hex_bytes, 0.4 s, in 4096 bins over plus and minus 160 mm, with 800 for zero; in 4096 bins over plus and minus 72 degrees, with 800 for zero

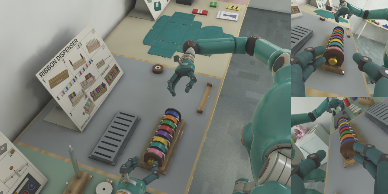R 138 845 940, -26 27 -93, -78 50 36, 51, tips 0 -34 145, 12 33 146, -12 35 147. L -7 845 580, 37 21 90, 91 -28 -31, 50, tips 0 34 145, 12 -33 146, -12 -34 147. Base. Camera 1750, 0 68 73, 100 1 0

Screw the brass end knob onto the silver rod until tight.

88F7A079C7DF7F77849918008008008008008008008008008B08337AA80C80D83E9A5800800800800800800800800800800800800
